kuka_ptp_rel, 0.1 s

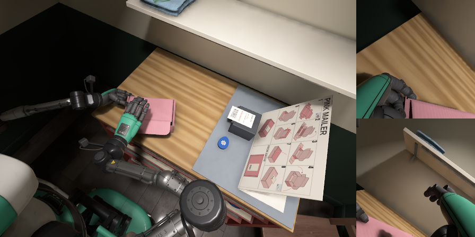R joints 118 35 -116 137 9 -87 112, 488 -16 1003, 67 10 -74, 73 9 68, 96, tips 16 -36 106, 21 130 107, 4 130 108, -12 130 104, -31 124 84. L joints 53 55 -53 114 39 -44 130, 588 95 928, 36 -86 -35, -77 -49 42, 44, tips 16 -7 125, 15 -87 126, 6 -44 68, -10 -41 61, -21 -40 55. Torso joints 212. Base. Camera 233 -308 1640, 46 19 -87, 48 -88 6

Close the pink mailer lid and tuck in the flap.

R: PTP_REL {A1 0.28, A2 0.21, A3 0.19, A4 0.27, A5 0.23, A6 -0.05, A7 -0.16}
L: PTP_REL {A1 2.30, A2 -0.26, A3 -0.64, A4 -0.71, A5 3.85, A6 -2.22, A7 1.30}
L: GRIP(45.1)
L: SET_index({index_x 0.0, index_y -1.1, index_z 0.0})
L: SET_middle({middle_x -0.3, middle_y 0.0, middle_z 1.2})
SET_torso({t1 -1.4})
